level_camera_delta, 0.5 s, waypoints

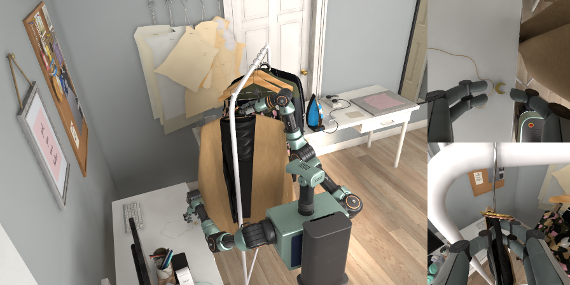R 64 796 1540, -83 41 37, 40 -1 91, 0, tips 0 -8 144, 12 8 146, -12 2 144. L -275 1516 1525, -12 97 19, 95 6 29, 33, tips 0 26 129, 12 -25 131, -12 -24 131. Camera 1545, -5 53 84, 99 10 0

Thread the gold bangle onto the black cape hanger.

R498509500500500500500t500520488i500481490m500487493 L500500500500500500501t500500500i500500500m500500500
